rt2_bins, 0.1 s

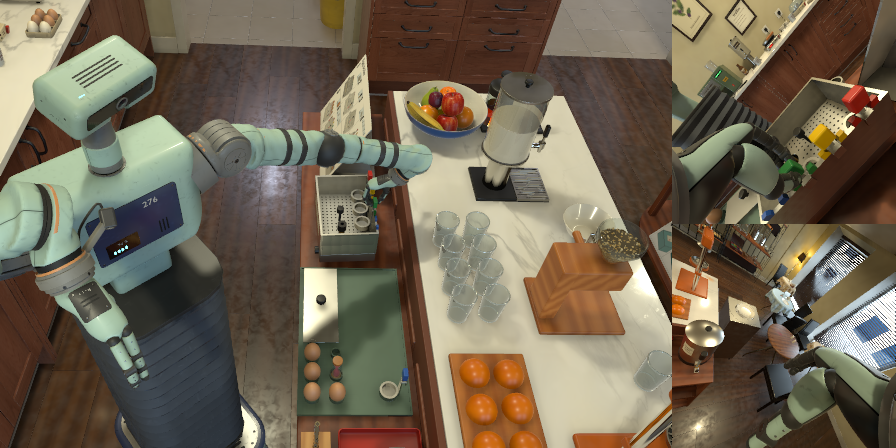R 432 -181 736, 0 0 -100, 100 0 0, 81, tips 13 -10 103, 18 89 104, 3 90 105. L 82 690 166, 0 -3 -100, 62 79 -3, 9, tips 14 -27 104, 18 -48 105, 3 -48 105. Base. Camera 880 -260 1420, -47 47 -74, 66 75 5

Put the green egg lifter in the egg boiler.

0 128 128 128 128 128 128 0 128 128 128 128 128 128 128 128 128 128 128 128 128 128 128 222 128 128 128 128 128 128 128 128 128 128 128 128
